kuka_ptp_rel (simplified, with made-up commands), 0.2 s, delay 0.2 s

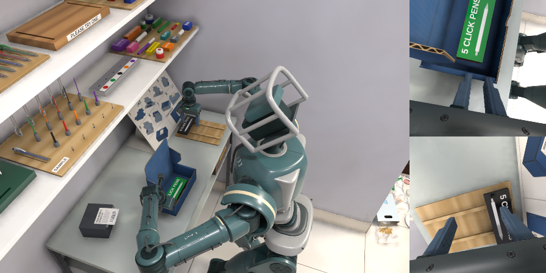R joints 81 59 -84 82 86 -88 -66, 506 -386 853, 0 1 -100, 100 -2 0, 74. L joints 86 52 -102 115 96 -55 -32, 400 117 830, 0 -44 -90, -100 1 0, 21. Torso joints 324. Base. Camera -53 819 1984, 27 -68 -68, -93 -36 -1

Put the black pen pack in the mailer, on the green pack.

R: PTP_REL {A1 1.10, A2 -4.30, A3 -2.21, A4 -13.82, A5 1.54, A6 1.70, A7 -7.63}
L: PTP_REL {A1 0.03, A2 0.04, A3 0.02, A4 0.02, A5 0.05, A6 -0.03, A7 -0.03}
L: GRIP(20.4)
